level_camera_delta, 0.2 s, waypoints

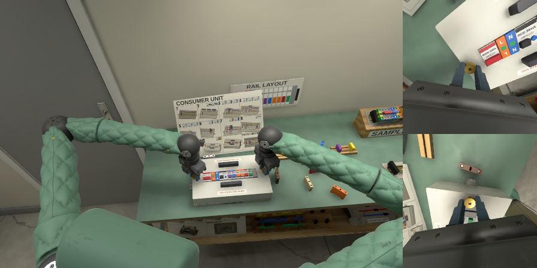R 185 898 597, 0 100 0, 40 0 -92, 25. L -116 899 584, 0 100 0, 74 0 -67, 23. Camera 992, -7 73 68, 100 10 0

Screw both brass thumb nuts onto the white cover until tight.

R500500501500554499475 L502500500500554499477
